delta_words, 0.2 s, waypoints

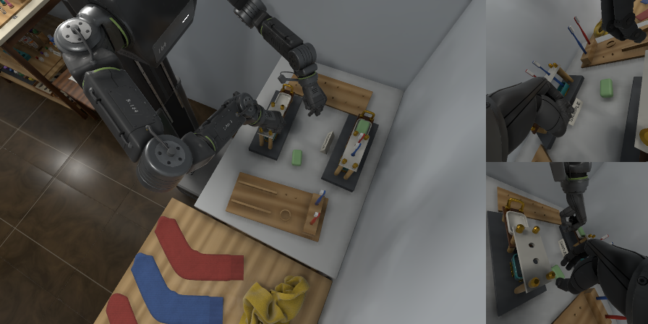R 35 799 465, 1 100 -2, 97 -1 23, 22, tips 12 22 104, 20 57 105, 6 57 105, -8 34 55, -18 33 50. L 174 835 540, 2 100 -7, -48 7 87, 0, tips 17 -37 68, 15 -40 104, 5 -37 62, -9 -34 56, -19 -32 50. Base. Camera 978, -7 92 40, 100 8 0

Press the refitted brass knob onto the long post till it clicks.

R right 16 up 12 near 40 tipaway 2 cw 4 open 3t500497500i500503500m500503500r500500499l501500500 L left 59 up 18 near 27 tipnear 5 ccw 2 tipright 1t500501500i500500501m500500500r500500500l500500500 B500500500
